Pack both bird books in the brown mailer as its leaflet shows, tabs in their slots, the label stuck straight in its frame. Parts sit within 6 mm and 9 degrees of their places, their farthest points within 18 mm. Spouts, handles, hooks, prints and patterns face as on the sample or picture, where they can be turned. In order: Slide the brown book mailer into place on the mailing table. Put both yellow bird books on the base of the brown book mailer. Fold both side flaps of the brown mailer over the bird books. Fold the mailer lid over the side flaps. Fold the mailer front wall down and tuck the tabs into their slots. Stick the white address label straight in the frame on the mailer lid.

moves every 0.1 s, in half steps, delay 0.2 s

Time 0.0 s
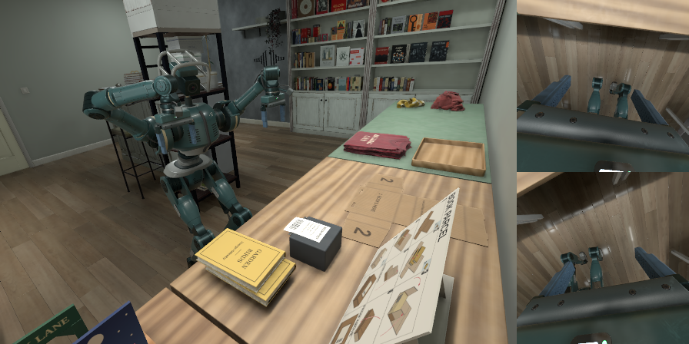C525 R423574466499600499431499428110e351532482 L512576537500600500430500428110e508532612

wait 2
R496498498500502500500
R493496495498506498500
R485494492498508498500
R479492490498512496500
R476490485498516496500e473502507
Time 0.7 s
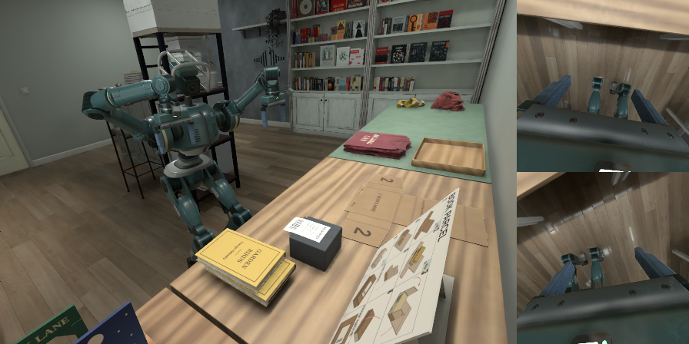C525 R422573465501600498428499430110e349532482 L512576537500600500430500428110e508532612

R470488482499518494500e469500510
R464486482499520494500e462504512
R458486481499524492500e456510511
R454488481499526492500e454514511
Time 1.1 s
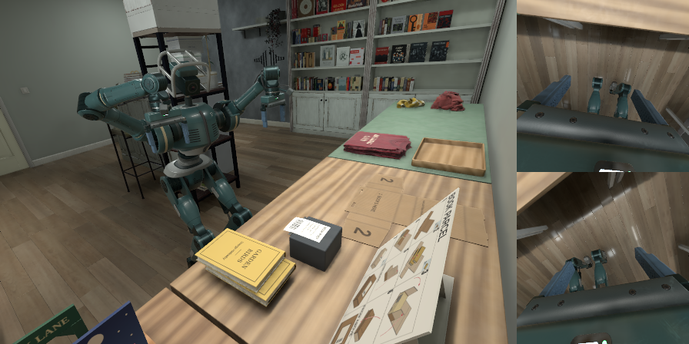C525 R415570461505600497420502440110e343533484 L512576537500600500430500428110e508532612

R452490480499528490500e450520510
R450492482501530488500e449526510
R449496484501532488500e448528512
R449498484504532486500e448532512
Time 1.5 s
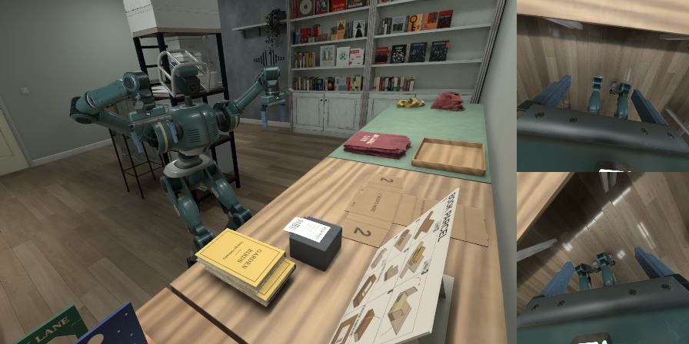C525 R405568458512599495410509458110e332537486 L512576537500600500430500428110e508532612

R451502486506532485500e450540510
R455508489508532483500e453548507
R461512491510530483500e457552503
R468516494512530483500e464556500
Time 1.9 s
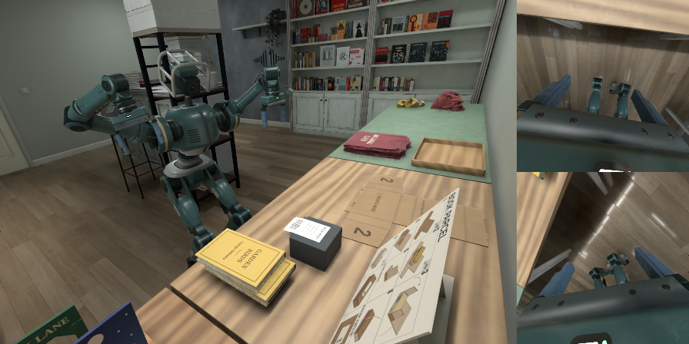C525 R395569455522597495404521481110e321546489 L512576537500600500430500428110e508533612

R476520497512528483500e470560499
R486522500514524483500e476564495
R496520504514522482500e485566490
R507522507516520482500e494568485
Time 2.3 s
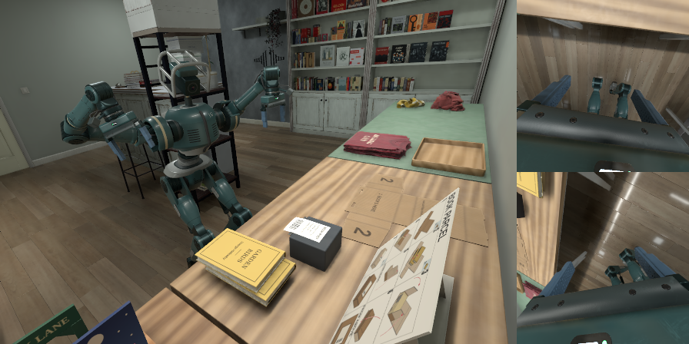C525 R390572454534594497406534503110e315559488 L512576537500600500430500428110e508533612

R521522512518518484500e504564480
R534526516524522487500e517560474
R550534522531530492500e523556472
R565542530539538494500e534552468 Le500500500
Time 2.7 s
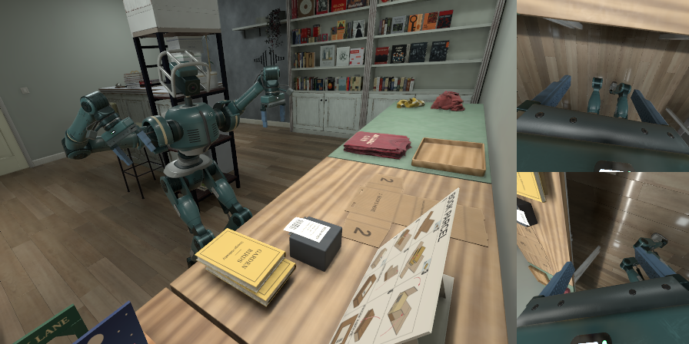C525 R394577456546589503413544522110e315573484 L512576537500600500430500428110e508533612

R574540537542540501500e542544467 Le500500498
R577530545540538503500e552534464
R580526554538534506500e552524466
R580522561535532510500e558516466
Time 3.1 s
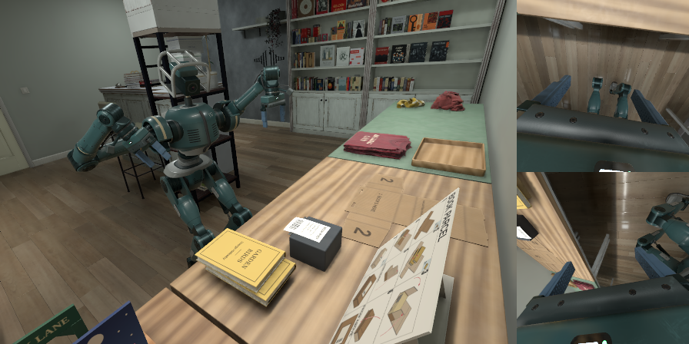C525 R409585464550585515425534557110e324582477 L512576537500600500430500428110e508533612

R575516565531532514500e560504469
R572512571528530515500e562494471
R564510572524528519500e562486473
R558510573520528520500e565480475
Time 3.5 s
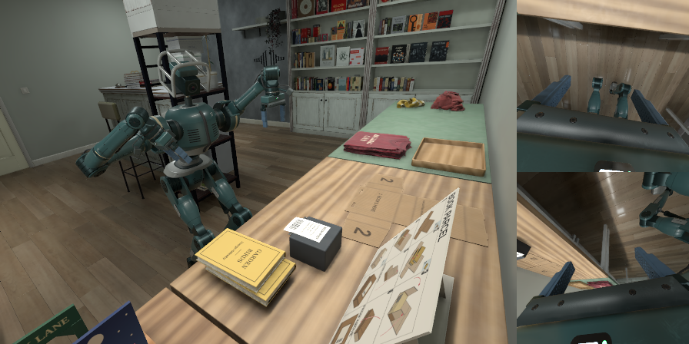C525 R425589477547585524439512578110e337584470 L512576537500600500430500428110e508532612

R552512572516530522500e561474479
R542512569512530521500e558466485 Le500496500
R533512564508528521500e555460490
R527514560504528521500e553456494
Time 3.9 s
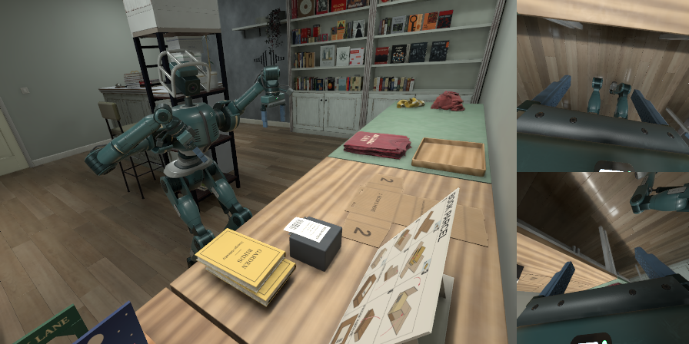C525 R437592493539588525456494590110e350578465 L512576537500600500430500428110e508532612

R522516555500528520500e549452498
R515518548498530518500e542454501
R510518539496530518500e540452505
R504518533494528515500e534456506
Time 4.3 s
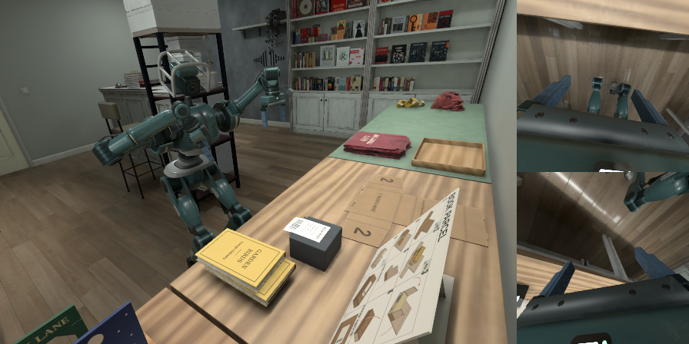C525 R442595504531593518477489597110e361568464 L512576537500600500430500428110e508532612

R501516528492526513500e529454509
R499516522493526511500e525456511
R498516516493524509500e521462510
R497514510493522509500e519468510
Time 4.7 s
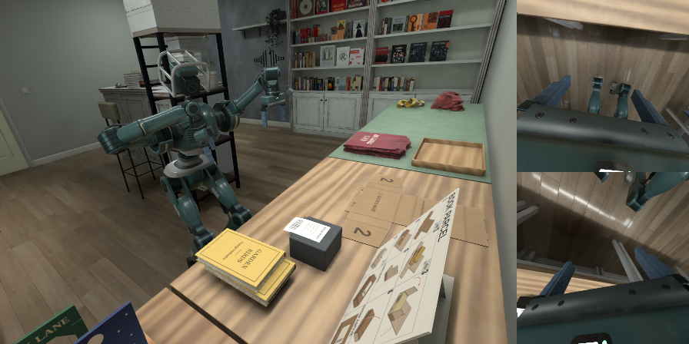C525 R442599511523597508498492600110e367559466 L512576537500600500430500428110e508532612

R495512507493518507500e515472510
R495510506493516505500e511474509
R496508504494514503500e509476509
R498506502496510504500e507482507
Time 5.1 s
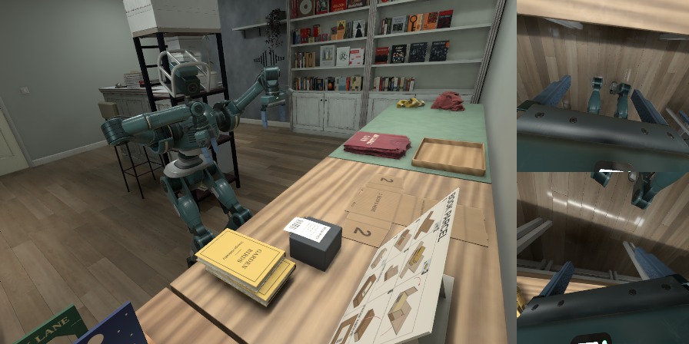C525 R442601512519598500512497599110e371552468 L512576537500600500430500428110e508532612

R498504502498508502500
R500502500498504502500
hold
R500500500500500500500
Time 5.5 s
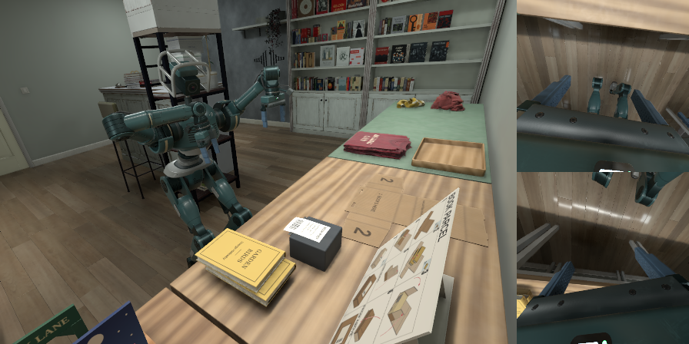C525 R441602513517598497518500598110e372550469 L512576537500600500430500428110e508532612

hold
hold
hold
B505499497
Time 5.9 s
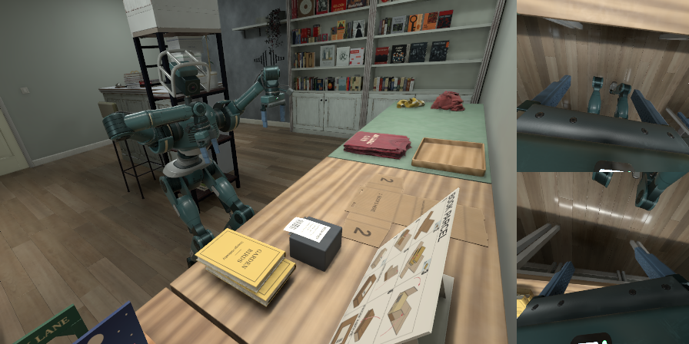C525 R441602513517598497518500598110e372550469 L512576537500600500430500428110e508532612

B513498492
B523497487
B532495483
B540494478
B547492473
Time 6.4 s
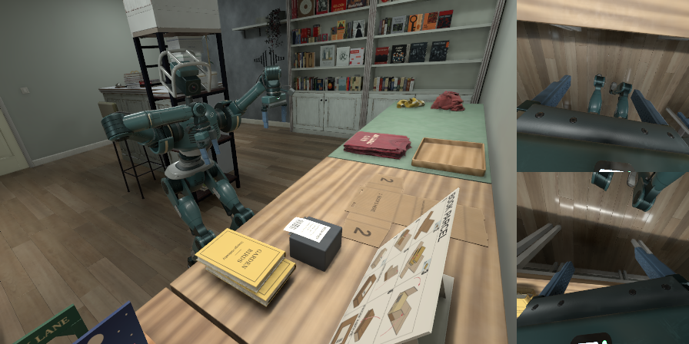C525 R443602506517598496521500598110e373550463 L514576529500600500429500430110e514532601

B554491470
B560490467
B564489464
B567488462
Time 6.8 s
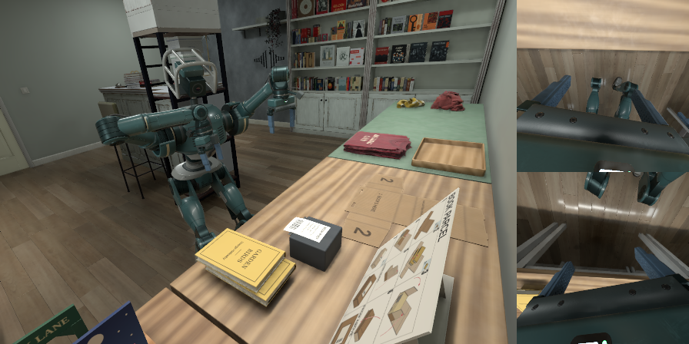C525 R448602486517598495529500596110e375550447 L521576503500600500423500436110e528532573

B569488461
B570487460
B570487460
B568488461
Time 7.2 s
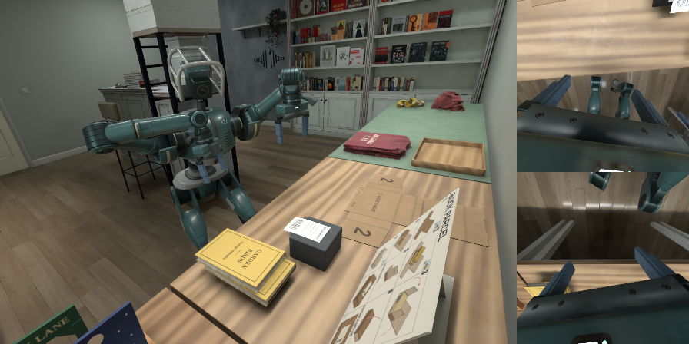C525 R453602457516598493539500592110e376550427 L527576466500600500416500445110e542532534

B567489462
B562489465
B558490468
B553491470
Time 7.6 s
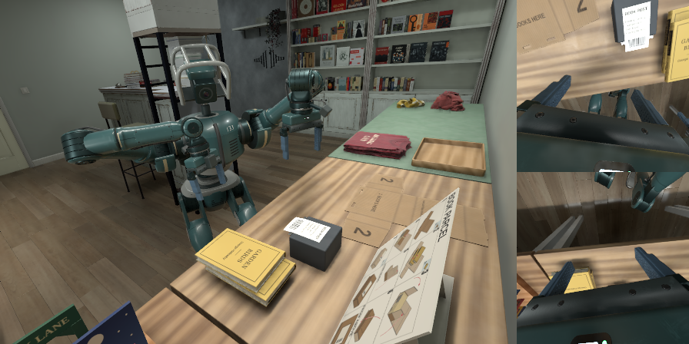C525 R455602427515598492550500587110e374550407 L529576427500600500411500455110e551532495

B545493474
B537494479
B530495483
B521497488
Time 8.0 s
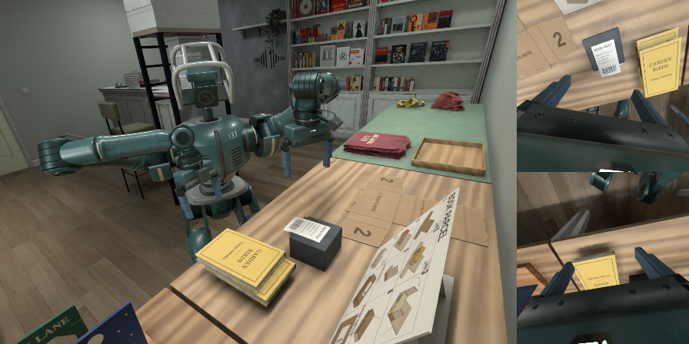C525 R453602406514598490557500582110e372550393 L528576399500600500407500463110e555532466

B512498493
hold
hold
hold
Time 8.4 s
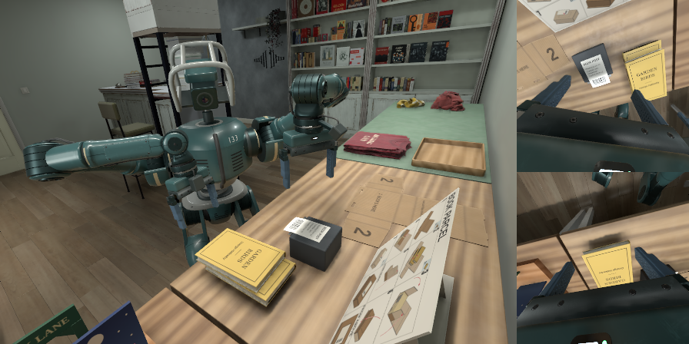C525 R452602397514598490559500580110e370550388 L526576389500600500406500466110e556532458

hold
hold
hold
R500500500500500500471 L509508511502498502471
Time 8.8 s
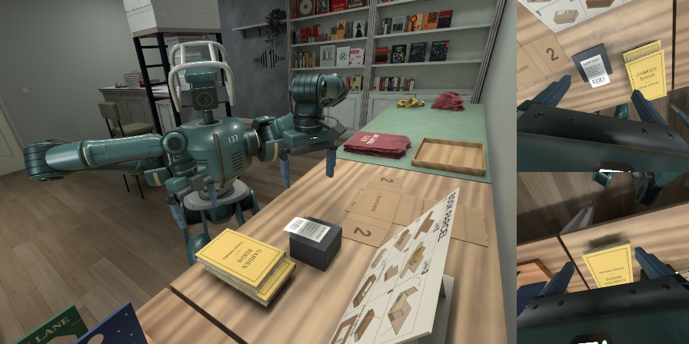C525 R452602398514598490559500581110e370550389 L526576389500600500406500466110e556532458

L519518526504494504500
L535534546507488509500
L547544564509486511500
L554552575511484513500
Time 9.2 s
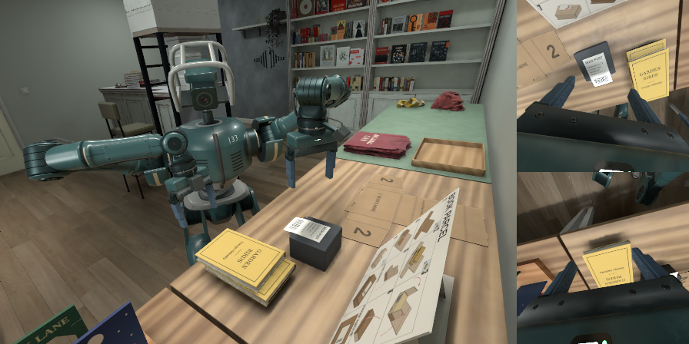C525 R452602398514598490559500581091e370550389 L530580395497600503408498461087e561535462

L556554577511482513500e552540572
L556554577511482513500e546542574
L556552577513482514500e540546569
L557552579513482512500
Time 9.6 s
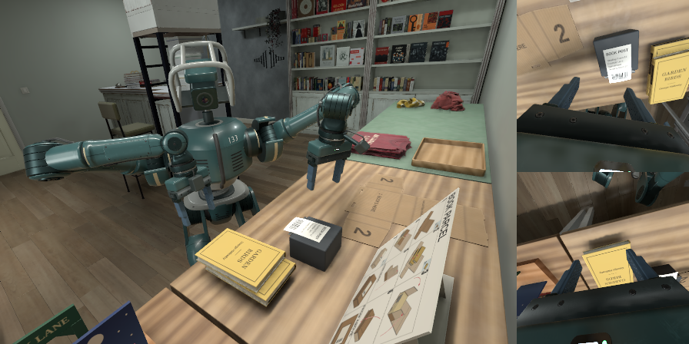C525 R452602398514598490559500581081e370550389 L542591410487599509414493450081e572544477

L556552577513484512500
L556552577513484512500
L556552575515484512500
L558554577515484512500
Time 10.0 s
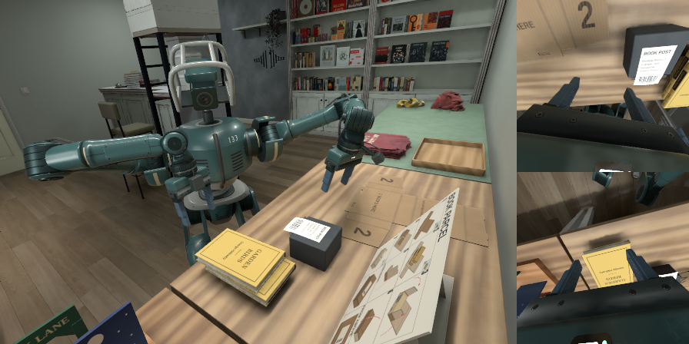C525 R452602398514598490559500580081e370550389 L554602427476596515422490438081e580556492

L558554577515484510500
L557554579517484510500
L556552577517484510500
L556552577517484510500
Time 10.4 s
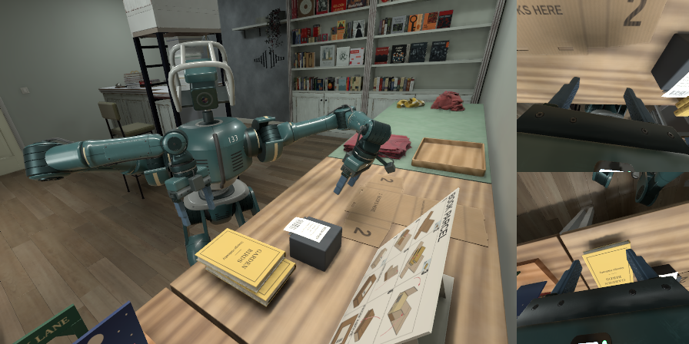C525 R452602398514598490559500581081e370550389 L567614443466591522431492428081e582569506

L558552577517484510500
L556550575517486508500
L551546568515486508500
L538536553511490505500
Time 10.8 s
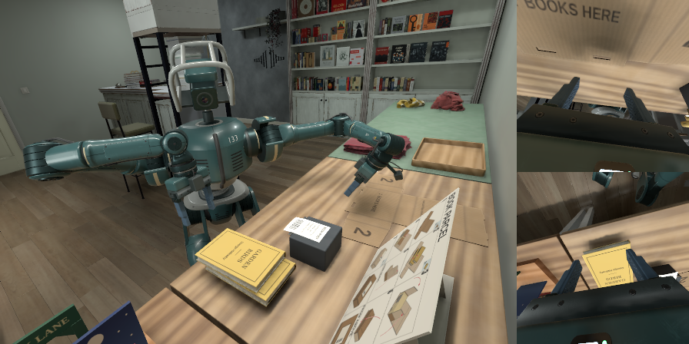C525 R452602398514598490559500580081e370550389 L579625459457585529440496420081e580578515

L526522535508494503500
L512510516
L504504504502500500500
hold
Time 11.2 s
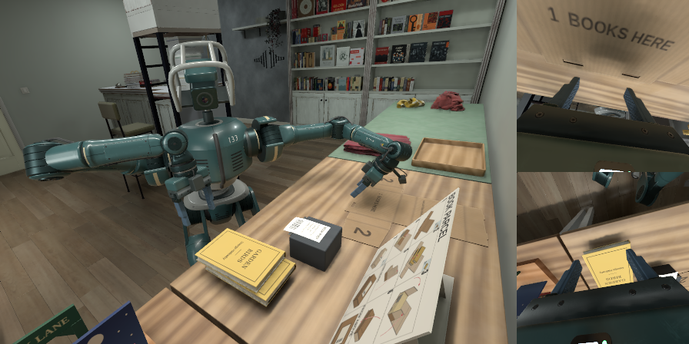C525 R452602398514598490559500580081e370550389 L585630468452582531445499417081e579581518

hold
L500510500
L502522502
L502530502
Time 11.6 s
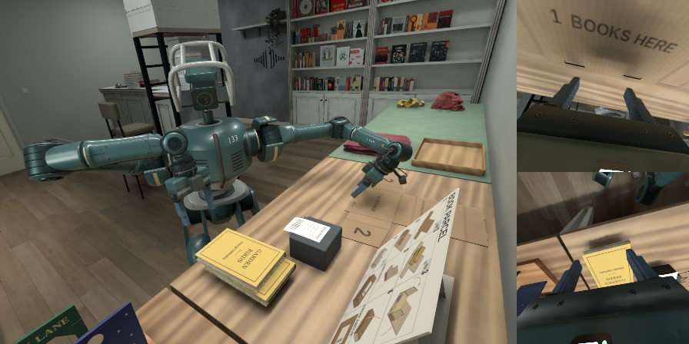C525 R452602398514598490559500580081e370550389 L585631468452582532444500417081e580580518

L502528500502500500500
L500526500
L498520502
L486512502498496500500
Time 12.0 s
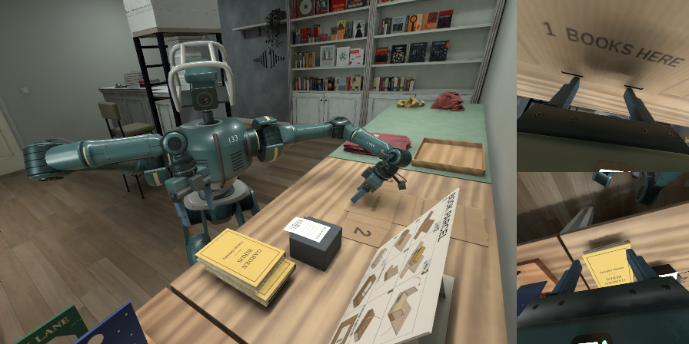C525 R452602398514598490559500580081e370550389 L586637468452581533444501417081e580580517

L471510507500490498500
L450510514502482500500e485518545
L431510520502478502500e477522556
L423510521502476502500e473518557
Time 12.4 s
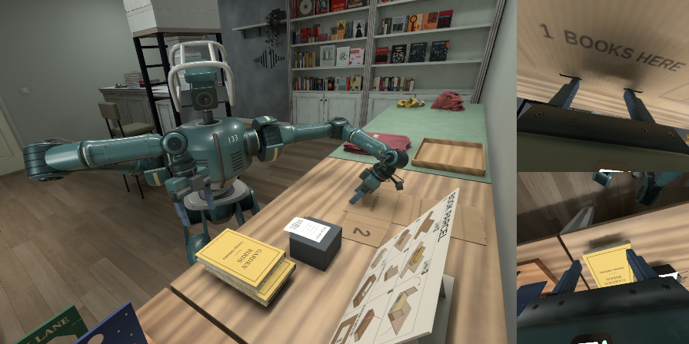C525 R452602398514598490559500581081e371550388 L581637469451582528451501413081e578582522

L425510520500476502500e469518561
L436510517500476504500e472512549
L454508513500478504500e475514539
L473494507500486504500
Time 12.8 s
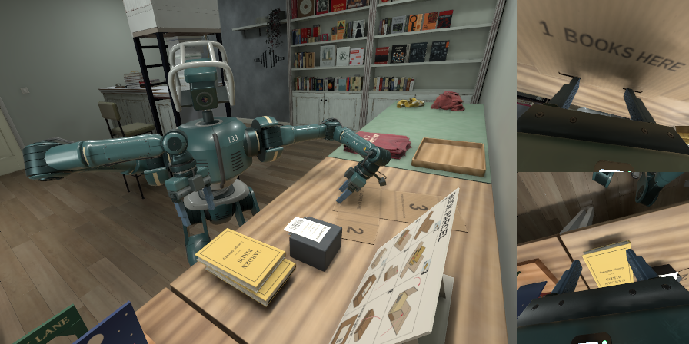C525 R452603398514598490559500580081e371550388 L568637472447583520467501406081e573585532

L485480504
L496466502
L500464500
L500476500
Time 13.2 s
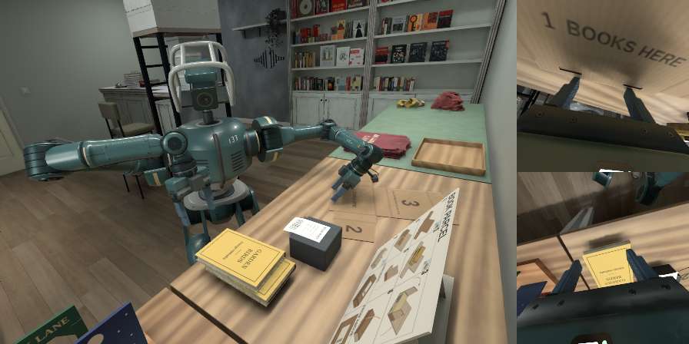C525 R452602398514598490559500580081e370550389 L564634473445582516473501404081e571587536

hold
hold
hold
R500502500500500500494 L495494487500502498494
R500504500 L487488470498502496500
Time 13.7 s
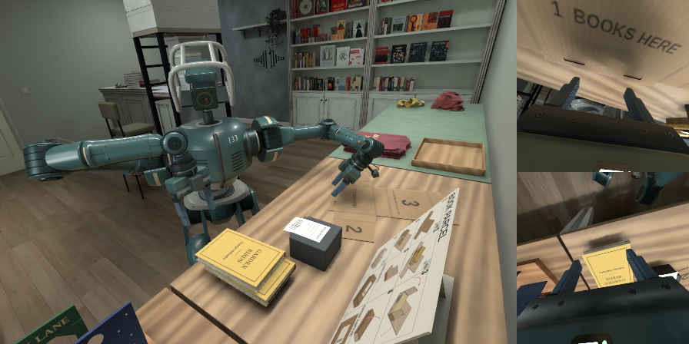C525 R452602398514598490559500580081e370550389 L564631473445582516473500404081e571587536

R500506500 L476476445497504494500
R500508500 L468468426495506493500
R502510500 L464462413495508493500
R502512500 L460460409495508491500
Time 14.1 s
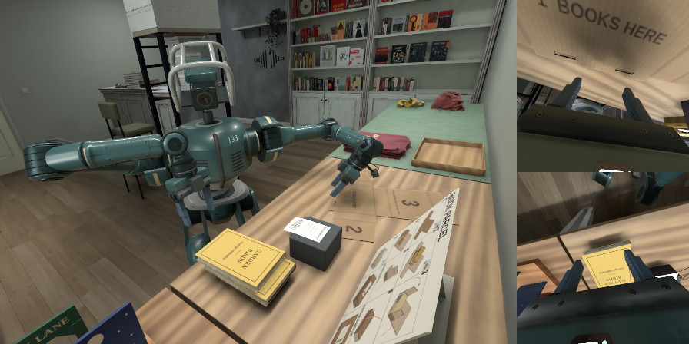C525 R452603398514598490559500580075e371550388 L561627465448584516471500404075e576583528

R500512502 L460460409495506491500
R500510500 L458462409493506491500
R500510500 L460470407493506491500
R502510500 L459478405495508491500
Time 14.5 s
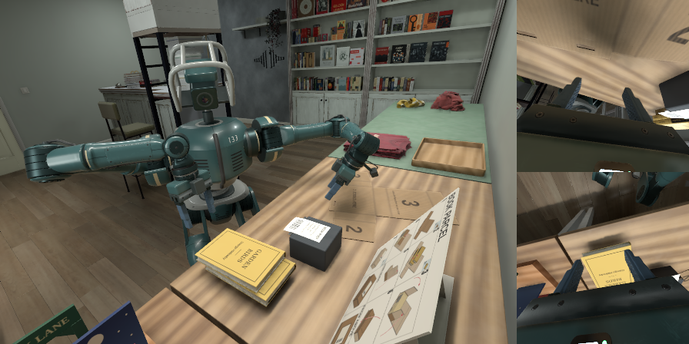C525 R452606398514598490559500581075e371551388 L552619446454587516465499406075e582576510

R500512500 L459486403495508491500
R500512500 L457492400493508491500e494460395
R500512502 L459496401493508491500
R502510502 L459496403495508489500
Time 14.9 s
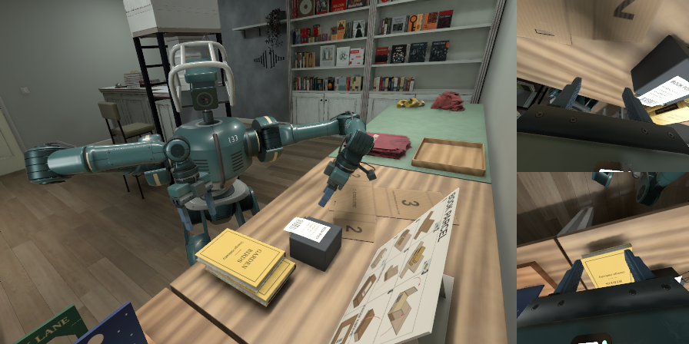C525 R452608398514598490559500581075e371552387 L543614426461591515460497409075e582568488

R502510500 L459496403495508489500
R500512500 L459496403495508491500
R500512500 L457496400495508491500
R500512500 L457498400495508489500
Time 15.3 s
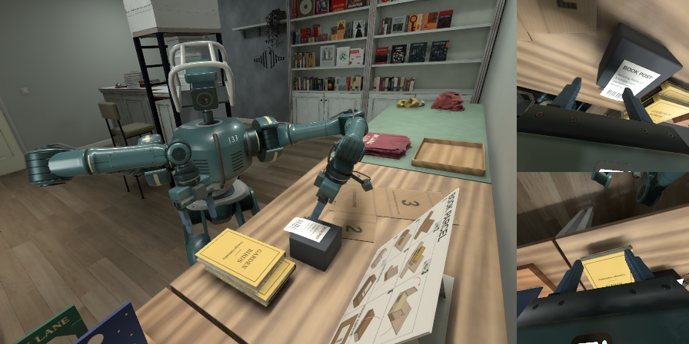C525 R453610398514598490559500581075e372553387 L534614405468594514454497411075e576563465

R502512500 L459502401495508489500e440486409
R502510500 L459504403495508491500e432490410
R502510502 L459508403495508491500e425496415
R500512502 L459510403495508489500
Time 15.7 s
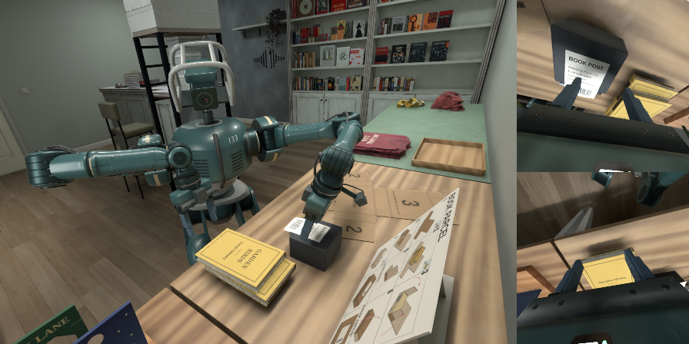C525 R453613398514598490559500581075e372554386 L524613384475596513448498414075e563560445

R500512500 L461508403495508489500
R500510500 L464506409495508489500
R500508500 L474506433497506494500
L485504456496504496500
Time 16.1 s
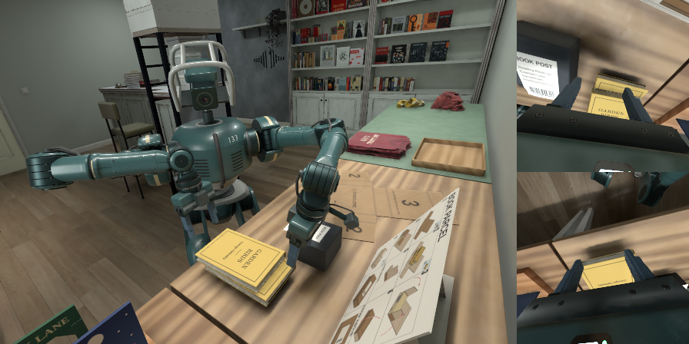C525 R453615399514598490559500581075e372555386 L514615364483598512443500418075e542562428

L496502479
hold
hold
hold
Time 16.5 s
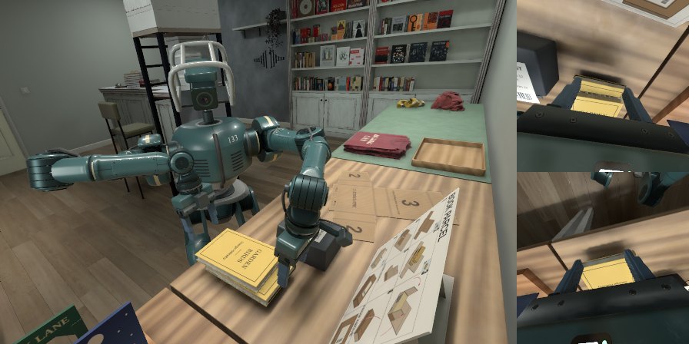C525 R453616399514598490559500581075e372555386 L511616356486598510441500419075e534564424

hold
R502514500 L498514500
R502532498 L496532502
R504550496 L494552503
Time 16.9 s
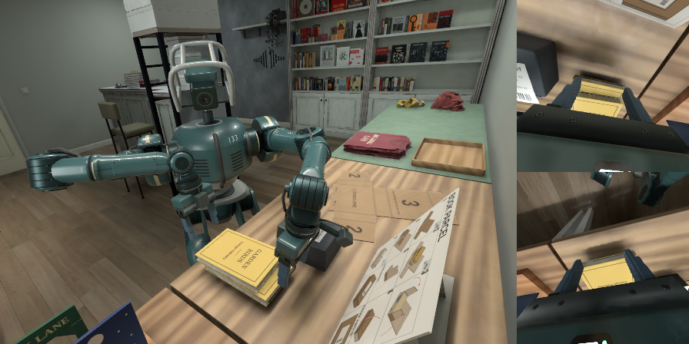C525 R453616399514598490559500581075e373556385 L511616356486598510441500419075e534564424

R505560494 L494560503
R505562493e511526489 L492562503500502500500
R507554493e513520491 L491558505
R516534488 L491538507
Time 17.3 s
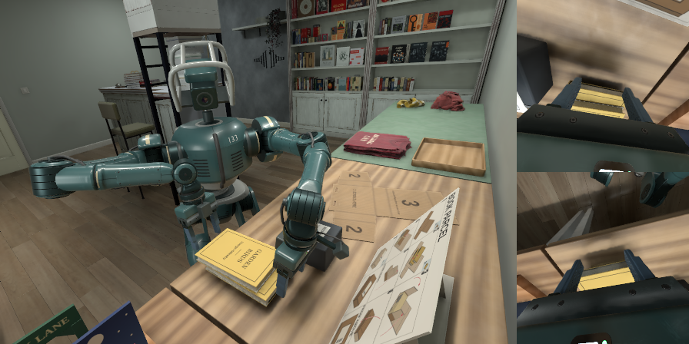C525 R454627398514598490559500581075e375561383 L510627357486598510441500419075e536569424

R524514485 L491516507
R528502483 L491500505
R530500481 L494500503
R530500481 L496500504
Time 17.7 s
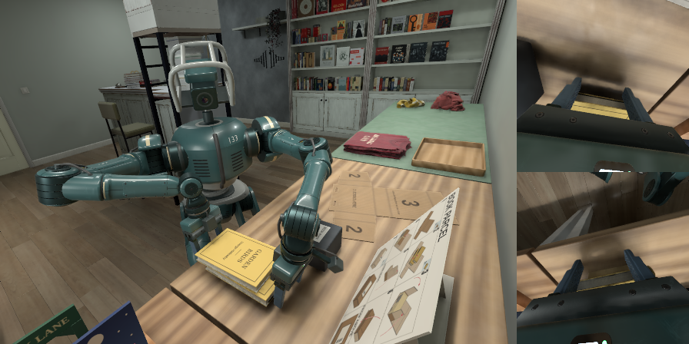C525 R458633395514599490559500581075e379563381 L508634358486598510440500420075e537571424

R528500483 L491500505
R526498485 L487498509
R522498484 L483498512
R520490484496500496500 L476490513
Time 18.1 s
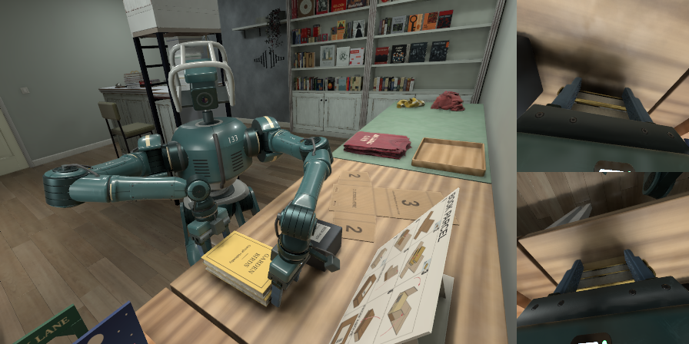C525 R463633392513599491559500581075e384564380 L507634359487599510440500420075e538571424

R518480484 L472482513
R518464484 L471470511
R518454486495502493500 L470464513
R518456486 L470466513
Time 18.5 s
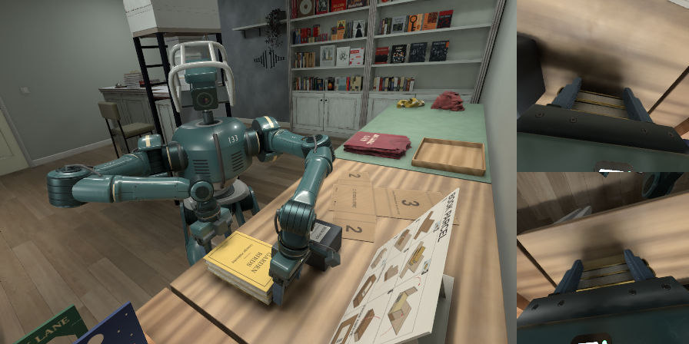C525 R464632392512599492558500581075e385563380 L508631359489599508441500419075e539569425

R518464486 L472476513
L471488511
hold
R516490486
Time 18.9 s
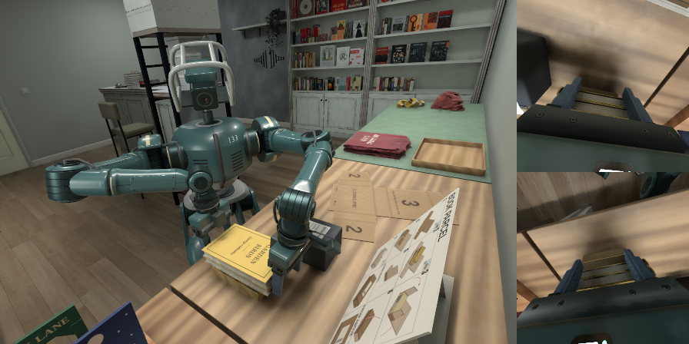C525 R464626392511599492558500581075e385560381 L508625359489599508441500419075e539566426

hold
R518488486 L472498515505500507500
R520482486495496491500 L480490520505496507500
R526470487495492491500 L489480529505492507500
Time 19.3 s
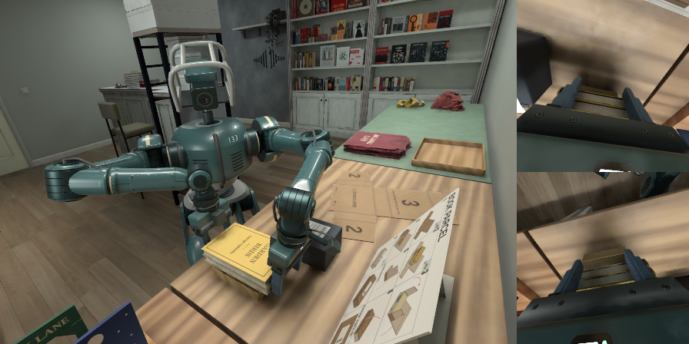C525 R464625392511599493558500581075e384560381 L508625359489599508441500419075e539566426

R531450490495482491500e507476505 L501462542505482509500e541470531
R539434490495474491500 L515446558505474509500
R547436493495468489500 L524446569503468508500
R551450494495464489500 L526456575503464508500
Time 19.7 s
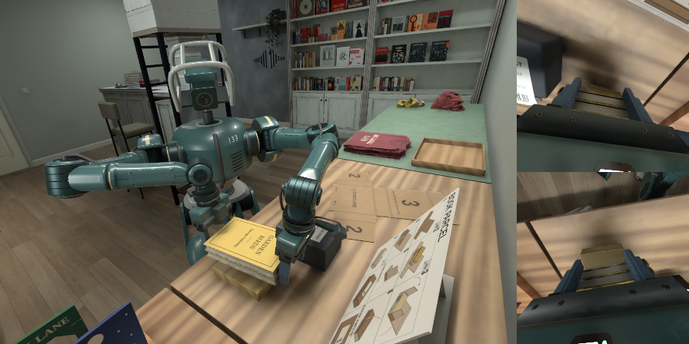C525 R466618392512599494547500588075e386556382 L514617365488599506452500412075e547560432

R557464494497462490500 L527470578503462508500
R559476497497462490500 L523484577503462510500
R563486497499460488500 L521492577503462510500
R567490498499460488500 L520496575501460510500
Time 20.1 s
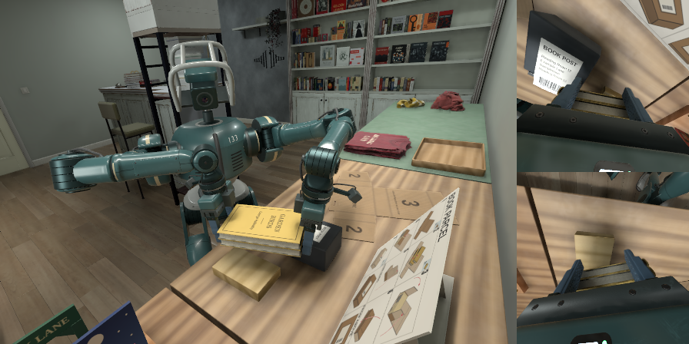C525 R473611392512599498521500598075e392555381 L526611379487599503478500403075e563555447

R568492500499462488500 L516496572499462510500e545498580
R572492504499460488500 L516496572499462510500e539498581
R574492506501462488500 L512496570499462510500
R578492507501460488500 L510496570499460510500
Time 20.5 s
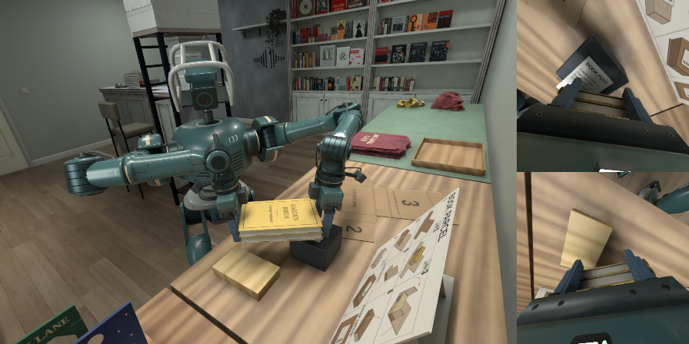C525 R482611391513599501493499600075e400558380 L537611394487599499506500400075e573555464

R581494511501460490500 L509496565497462510500
R583494514503462490500 L509496563497462508500
R587494518503460488500 L507496563497462508500
R586496520505462489500 L505496559495462507500
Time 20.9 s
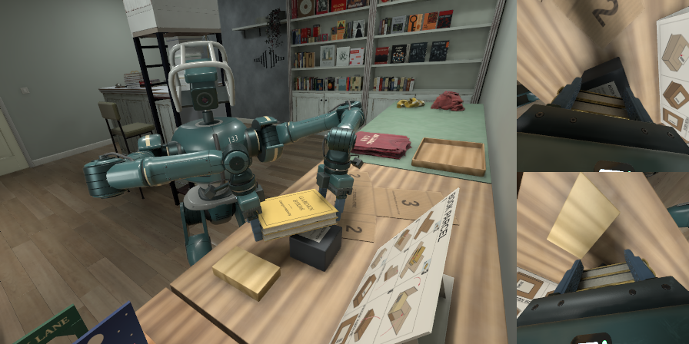C525 R493611390511599505464499593075e412560381 L545611410488599496535500406075e579558482

R588500524505460489500 L504500557495462507500
R589504528505462491500 L504504555495462507500
R591508531505462491500 L502508553493462507500
R589510534505464491500 L503508547493464507500
